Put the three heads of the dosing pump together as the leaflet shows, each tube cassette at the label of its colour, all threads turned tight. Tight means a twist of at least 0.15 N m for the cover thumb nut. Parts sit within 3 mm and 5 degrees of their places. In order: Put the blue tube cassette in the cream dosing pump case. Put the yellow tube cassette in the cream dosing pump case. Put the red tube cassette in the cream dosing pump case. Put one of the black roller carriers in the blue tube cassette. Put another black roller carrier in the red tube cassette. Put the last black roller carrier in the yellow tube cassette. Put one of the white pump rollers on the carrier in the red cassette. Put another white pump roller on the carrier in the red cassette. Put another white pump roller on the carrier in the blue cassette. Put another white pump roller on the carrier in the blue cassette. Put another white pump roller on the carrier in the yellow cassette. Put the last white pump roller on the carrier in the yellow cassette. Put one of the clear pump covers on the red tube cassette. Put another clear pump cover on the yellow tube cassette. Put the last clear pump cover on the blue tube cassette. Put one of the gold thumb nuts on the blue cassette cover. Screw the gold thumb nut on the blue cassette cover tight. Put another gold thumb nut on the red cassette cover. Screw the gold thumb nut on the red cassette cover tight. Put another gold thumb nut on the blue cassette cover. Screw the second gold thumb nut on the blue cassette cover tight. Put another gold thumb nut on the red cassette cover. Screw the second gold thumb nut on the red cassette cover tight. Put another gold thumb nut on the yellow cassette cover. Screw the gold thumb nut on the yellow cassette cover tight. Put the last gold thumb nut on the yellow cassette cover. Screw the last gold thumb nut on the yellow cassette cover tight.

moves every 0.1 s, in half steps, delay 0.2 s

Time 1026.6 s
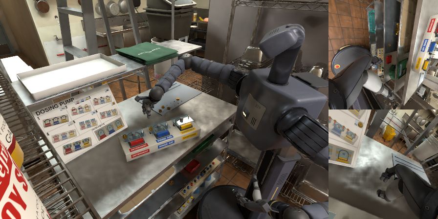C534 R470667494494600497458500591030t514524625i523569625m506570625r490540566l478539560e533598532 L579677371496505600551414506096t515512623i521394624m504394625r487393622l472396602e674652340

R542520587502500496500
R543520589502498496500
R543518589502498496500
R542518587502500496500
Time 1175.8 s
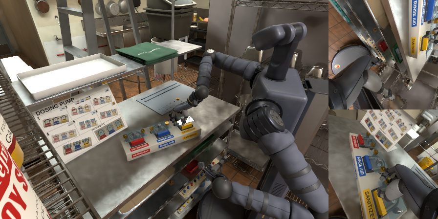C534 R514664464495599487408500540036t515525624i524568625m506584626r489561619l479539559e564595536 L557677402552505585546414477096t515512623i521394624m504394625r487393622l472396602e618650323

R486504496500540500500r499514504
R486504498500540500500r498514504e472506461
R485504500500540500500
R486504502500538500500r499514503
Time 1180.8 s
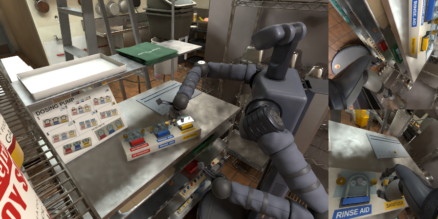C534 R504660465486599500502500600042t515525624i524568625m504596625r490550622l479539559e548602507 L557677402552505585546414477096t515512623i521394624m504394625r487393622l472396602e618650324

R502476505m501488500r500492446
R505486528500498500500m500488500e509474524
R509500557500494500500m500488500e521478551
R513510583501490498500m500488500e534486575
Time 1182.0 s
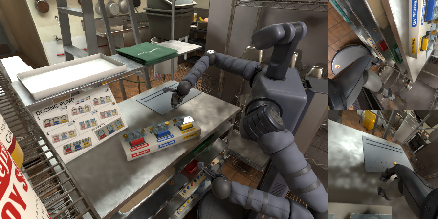C534 R512666512493600499480500598028t515526624i524568626m506570625r490540566l479539559e571596543 L557677402552505585546414477096t515512623i521394624m504394625r487393622l472396602e618650324

R515520601502488496500e570504549
R515520601502486496500e567500542
R517522602502486496500
R515520601502488496500
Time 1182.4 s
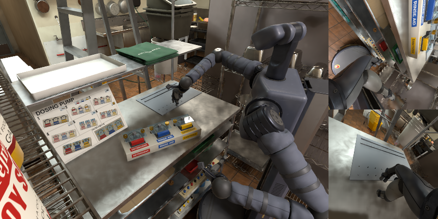C534 R515670534496600499470500596030t515524624i524569626m506570626r490540566l479539559e586596553 L557677402552505585546414477096t515512623i521394624m504394625r487393622l472396602e618650324

R515520601502488496500
R516522600502488496500e556502521
R517522598502488496500e547502517 Le500500500
R512514580501490498500e536506512
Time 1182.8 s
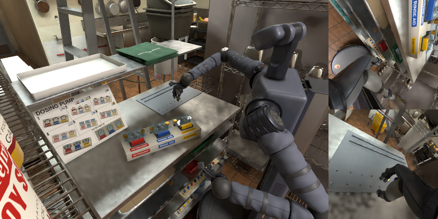C534 R518675554499600499463500593030t515524624i524569626m506570626r490540566l479539559e599598559 L557677402552505585546414477096t515512623i521394624m504394625r487393622l472396602e618651323

R510510560500492500500e529504509
R505508533
hold
R499498497502500501500
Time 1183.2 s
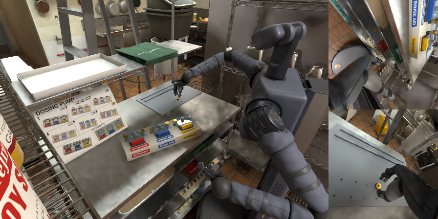C534 R521677568500600499457501590030t515524624i524569626m506570626r490540566l479539559e605599561 L557677402552505585546414477096t515512623i521394624m504394625r487393622l472396602e618650324

R499498497
hold
hold
hold
R501512498
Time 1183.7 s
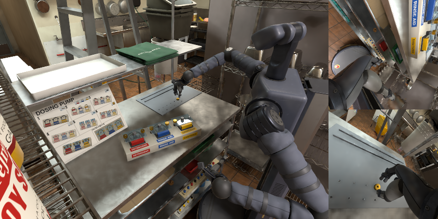C534 R520677568500600500457500590030t515524624i524569626m506570626r490540566l479539559e605599561 L557677402552505585546414477096t515512623i521394624m504394625r487393622l472396602e618650324

R503524499
R503526499
R500522500
R500518500
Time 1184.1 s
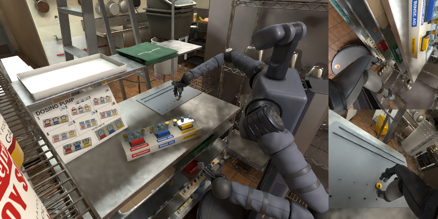C534 R521681567500600500457500590030t515524624i524569626m506570626r490540566l479539559e604601561 L557677402552505585546414477096t515512623i521394624m504394625r487393622l472396602e618650324

R500512500
hold
hold
R500500500
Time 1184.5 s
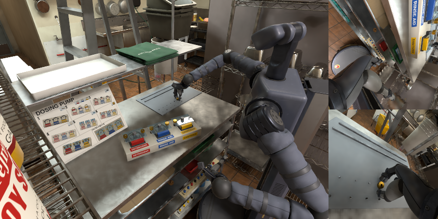C534 R521684567500600500457500590030t515524624i524569626m506570626r490540566l479539559e604602561 L557677402552505585546414477096t515512623i521394624m504394625r487393622l472396602e618650324

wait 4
Rt500505500i500494500m500495500
hold
Rt500505500i500493500m500494500
Rt500504500i500493500m500494500
Rt500504500i500494500m500494500
Rt500501500i499498499m500494499
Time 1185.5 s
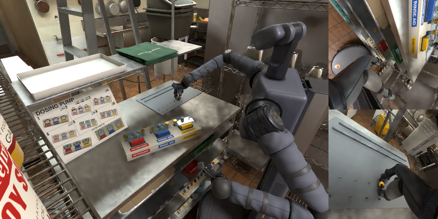C534 R521684567500600500457500590017t515530624i524561626m506563626r490540566l479539559e604602561 L557677402552505585546414477096t515512623i521394624m504394625r487393622l472396602e618650324

Rt500502499i499496499m500498499
Rt501509497i499495498m500497498r500500498l500500499
Rt501512497i499493498m500497498r500500497l501500497
Rm500496498
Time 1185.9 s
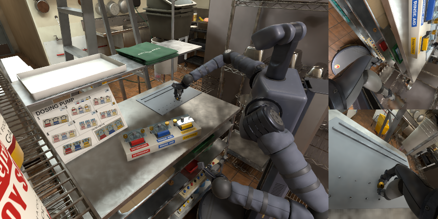C534 R521684567500600500457500590015t515530624i524559626m506560625r490540566l479539559e604602561 L557677402552505585546414477096t515512623i521394624m504394625r487393622l472396602e618650324

R500492500r500500497l501501497
R500480500r500500497
R502474486l500500498
R506476463r500500497l500500498
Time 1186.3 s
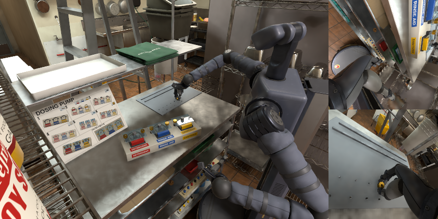C534 R521683568500600500457500590013t515531624i524559626m506560625r490540563l479540556e604601561 L557677402552505585546414477096t515512623i521394624m504394625r487393622l472396602e618650324

R509478438500498500500e496484498
R509476418500496500500r500501497l500501498e486484496
R512474407e483488494
R513476405498496499500t502512497m499495498r500501498l500501498e476488491
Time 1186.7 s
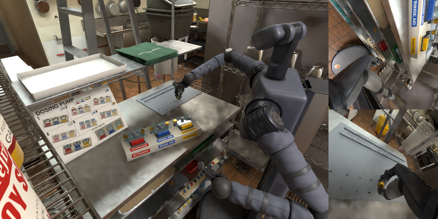C534 R522678558500600500456500590013t515531624i524559626m506560625r490540560l479540554e604599561 L557677402552505585546414477096t515512623i521394624m504394625r487393622l472396602e618650324

R513476405t502513496i498493498r500501498
R512472407501496498500t502514496i498492498m500494498
R512472407i498491497r500501499
R513474405498496499500r500501499
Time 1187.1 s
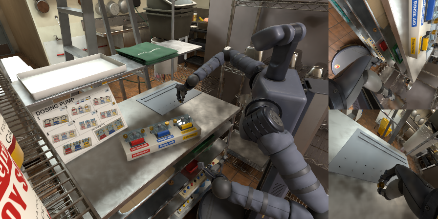C534 R525671534500600500453500588013t515532624i524559626m506560625r490541557l478542551e597596559 L557677402552505585546414477096t515512623i521394624m504394625r487393622l472396602e618651323

R513474405498496499500e446486473
R512474407e440484468
R510474406500496500500e439488465
R511476404e434490457
